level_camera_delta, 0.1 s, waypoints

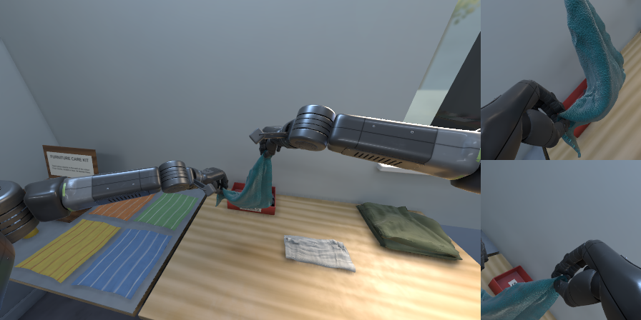R 83 217 474, -10 90 42, -21 -43 88, 0, tips 14 45 122, 23 56 125, 4 56 125, -12 50 122, -28 52 109. L -71 378 490, 20 94 28, -52 35 -78, 0, tips 18 -45 121, 20 -61 126, 3 -57 125, -12 -52 122, -27 -54 109. Base. Head 9 26. Camera 1470, 0 45 89, 100 0 0

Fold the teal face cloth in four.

R499500500500501501500t505526486i497482492m500491496r500500500l500500500 L501501500t501476487i500521491m501510495r500500500l500499500 B500500500 E503500
